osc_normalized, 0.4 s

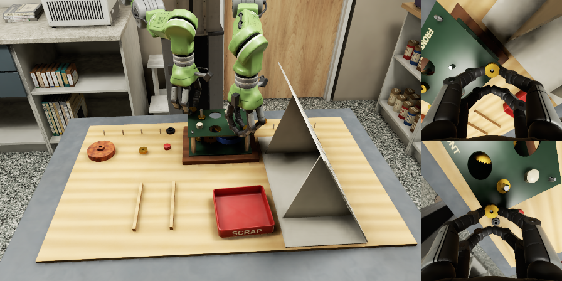R 482 -70 118, 0 0 -100, 84 -54 0, 19, tips 18 -17 146, 18 18 146, -18 6 142, -18 -5 142. L 630 78 117, -1 0 -100, 79 61 -1, 20, tips 19 18 145, 18 -17 147, -18 -6 142, -18 5 142. Base. Camera 1405 -113 698, -78 10 -61, 14 99 -2

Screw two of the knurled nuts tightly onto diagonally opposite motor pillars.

[-0.036, 0.036, 0.000, 0.004, 0.005, -0.744, 0.94, 0.000, 0.009, -0.007, 0.000, -0.012, -0.008, 0.000, -0.006, 0.000, 0.000, 0.007, -0.001, -0.049, -0.024, 0.001, -0.007, 0.003, -0.738, 0.96, 0.000, -0.020, -0.011, 0.000, 0.026, -0.020, 0.000, 0.020, -0.013, 0.000, -0.018, -0.006, 0.000, 0.000, 0.000]
